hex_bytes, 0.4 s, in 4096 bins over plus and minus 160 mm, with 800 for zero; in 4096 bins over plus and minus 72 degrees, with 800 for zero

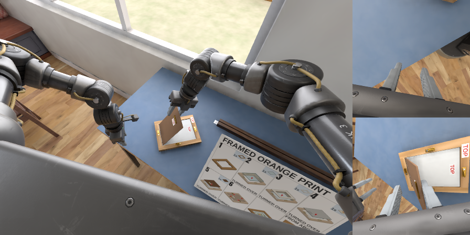R -8 582 403, -40 91 -8, 89 41 19, 42. L -247 663 310, 0 100 0, 19 0 -98, 40. Base. Camera 744, 0 84 55, 100 0 0

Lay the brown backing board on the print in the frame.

7FDAA99278008008009EB800800800800800800A25800800800
